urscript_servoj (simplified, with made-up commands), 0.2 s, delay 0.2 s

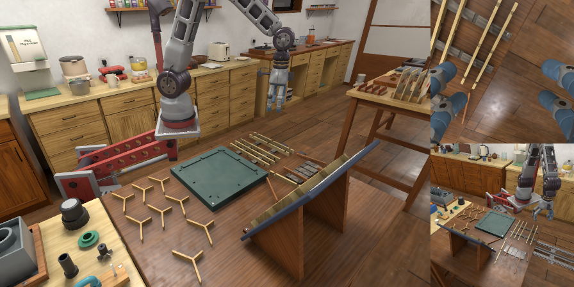R joints 25 15 115 0 50 -86, 717 -195 983, -1 1 -100, 48 88 0, 85, tips 18 -54 147, 18 48 147, -18 48 147, -18 -48 147. Torso joints 368. Base. Camera 356 -1079 1335, 10 86 -50, 99 -13 -2
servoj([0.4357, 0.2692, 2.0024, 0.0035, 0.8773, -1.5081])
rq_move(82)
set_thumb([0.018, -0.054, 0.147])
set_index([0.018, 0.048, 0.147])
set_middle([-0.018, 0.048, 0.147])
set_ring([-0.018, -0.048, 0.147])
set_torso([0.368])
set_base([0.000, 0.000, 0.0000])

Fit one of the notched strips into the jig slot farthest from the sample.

servoj([0.4629, 0.3791, 2.0774, -0.0040, 0.6870, -1.2262])
rq_move(141)
set_thumb([0.018, -0.040, 0.147])
set_index([0.018, 0.030, 0.147])
set_middle([-0.018, 0.030, 0.147])
set_ring([-0.018, -0.030, 0.147])
set_base([0.000, 0.000, 0.0001])
